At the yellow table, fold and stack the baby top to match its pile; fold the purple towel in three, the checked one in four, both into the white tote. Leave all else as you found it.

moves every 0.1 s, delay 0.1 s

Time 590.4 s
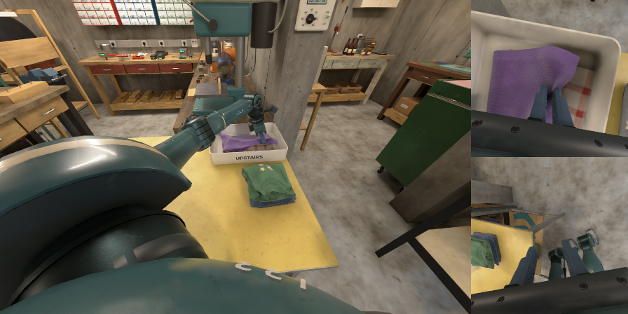C541 R591583250494593537539536415042e613546157 L535615412534594507506506400010e472563347 E545541

L505486505
L505489504
L503492503
L501496502
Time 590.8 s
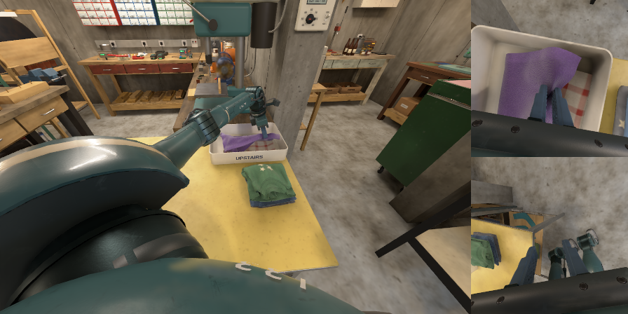C541 R591583250494593537539536415042e613546157 L537609414534594507506506400010e476559347 E545541

hold
hold
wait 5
L502500501
L505499501
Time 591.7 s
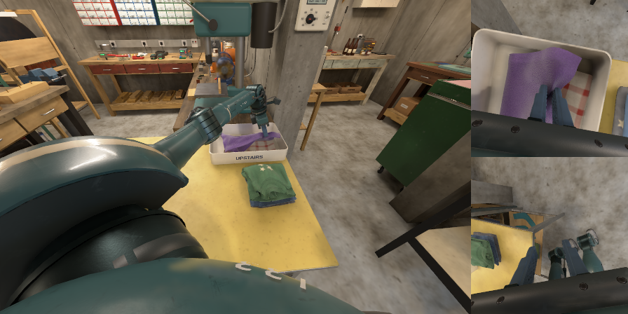C541 R591583250494593537539536415042e613546157 L537608414534594507506506400010e477558347 E545541

L508498501
L510497501
L512496502
L511497502
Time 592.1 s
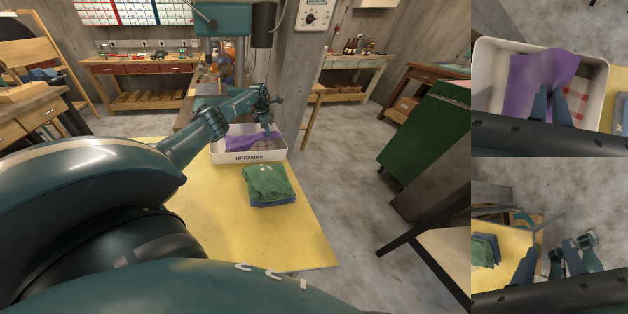C541 R591583249494593537539536415042e613546157 L541607415534594507506506400010e482556346 E545541

L509497501
L506498501e523484493
Le517488494
L501500499
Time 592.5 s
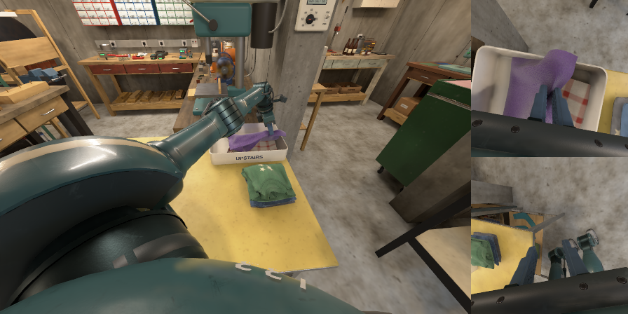C541 R591583250494593537539536415042e613546157 L544606415534594507506505400010e492550344 E545541

hold
hold
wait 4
L501502499
L502505498500500499500e492511503
